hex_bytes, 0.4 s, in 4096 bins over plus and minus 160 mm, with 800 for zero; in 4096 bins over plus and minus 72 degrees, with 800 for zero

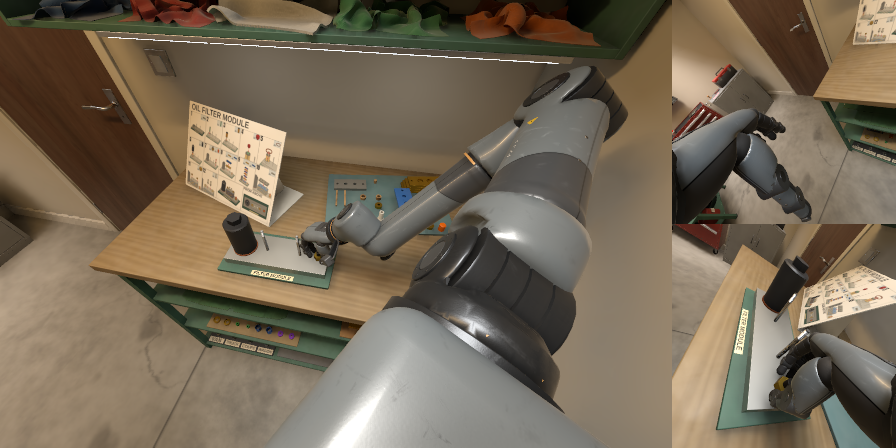R -51 574 400, -1 100 0, -78 0 63, 25, tips 20 27 123, 25 68 124, 6 70 124, -13 40 64. L -548 369 48, 0 100 0, 74 0 -67, 96, tips 17 13 122, 29 -106 123, 6 -107 125, -18 -107 121. Base. Head -48 48. Camera 624, 0 74 67, 100 0 0

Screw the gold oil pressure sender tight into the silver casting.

7FE8028057FC80480DB027FE8147FA7FA7B47FF8007AC7FC800800800800800800800800800000800800800800800800800800800800800800800800800800800
